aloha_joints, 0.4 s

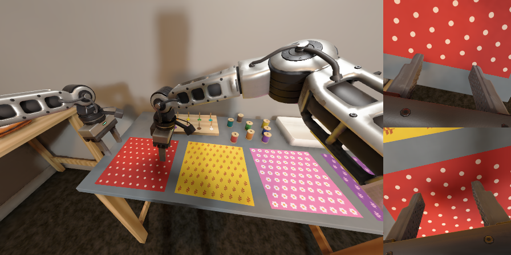R joints 106 4 -116 79 -67 63 -10, 469 41 66, 3 11 -99, -97 24 0, 62. L joints 97 43 -104 79 -76 79 -71, 521 243 66, -3 -12 -99, -97 25 0, 60. Torso joints 335. Base. Camera 126 -12 423, 79 -11 -60, -14 -99 0
[1.695, 0.753, -1.823, 1.371, -1.332, 1.381, -1.245, 0.54, 1.856, 0.077, -2.027, 1.378, -1.165, 1.105, -0.173, 0.56, 0.335, 0.000, 0.000, 0.000]

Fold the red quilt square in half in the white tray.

[1.636, 0.743, -1.838, 1.351, -1.356, 1.321, -1.257, 0.54, 1.808, 0.051, -2.079, 1.358, -1.182, 1.039, -0.169, 0.54, 0.336, 0.000, 0.000, 0.000]
